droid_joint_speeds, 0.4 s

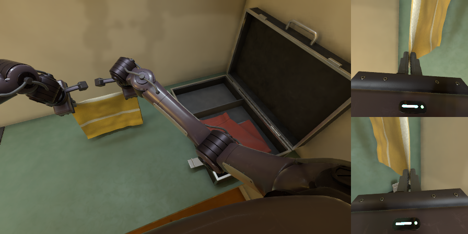R joints 41 -3 -28 71 -12 -79 -51, 698 -25 252, 53 0 -85, 85 1 53, 4. L joints 86 36 -94 76 -57 -22 35, 695 200 253, 53 1 -84, -84 -2 -53, 4. Torso joints 855. Base. Head -20 52. Camera 129 -24 759, 57 -21 -79, -34 -94 0

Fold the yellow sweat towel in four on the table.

[-0.10, 0.06, -0.07, 0.05, 0.03, 0.07, 0.04, 1.00, -0.10, 0.04, -0.03, 0.06, 0.13, -0.05, -0.03, 1.00, 0.000, 0.000, 0.000, 0.000, 0.00, 0.00]
